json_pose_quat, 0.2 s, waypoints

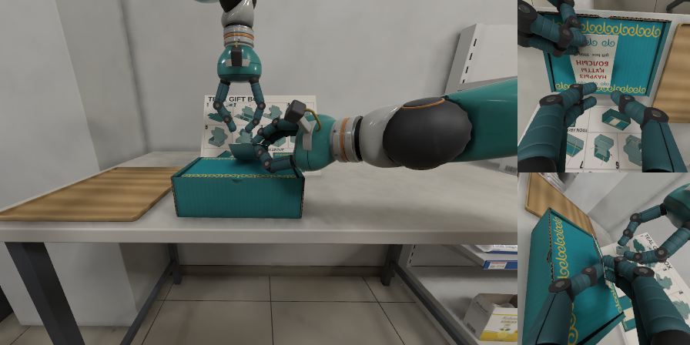R 558 37 131, 60 78 -17, 54 -24 80, 0, tips 0 -6 144, 12 4 146, -12 5 146. L 627 88 166, 0 1 -100, -7 100 1, 19, tips 0 19 146, 12 -18 146, -12 -18 146. Base. Head 5 18. Camera 196 8 194, 95 9 -30, 9 -100 0
{"right": {"position": [0.558, 0.037, 0.131], "rotation": [0.013, 0.455, 0.615, 0.644], "gripper": 0.000, "thumb": [0.000, -0.006, 0.144], "index": [0.012, 0.004, 0.146], "middle": [-0.012, 0.005, 0.146]}, "left": {"position": [0.627, 0.088, 0.166], "rotation": [0.000, -0.035, 0.999, 0.003], "gripper": 0.019, "thumb": [0.000, 0.019, 0.146], "index": [0.012, -0.018, 0.146], "middle": [-0.012, -0.018, 0.146]}, "base": [0.000, 0.000, 0.000], "head": [0.091, 0.308]}

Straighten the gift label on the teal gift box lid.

{"right": {"position": [0.557, 0.037, 0.123], "rotation": [-0.020, 0.488, 0.615, 0.619], "thumb": [0.000, 0.021, 0.126], "index": [0.012, -0.023, 0.130], "middle": [-0.012, -0.018, 0.131]}, "left": {"position": [0.628, 0.068, 0.150], "rotation": [0.001, -0.035, 0.999, 0.002], "gripper": 0.020, "middle": [-0.012, -0.018, 0.147]}}
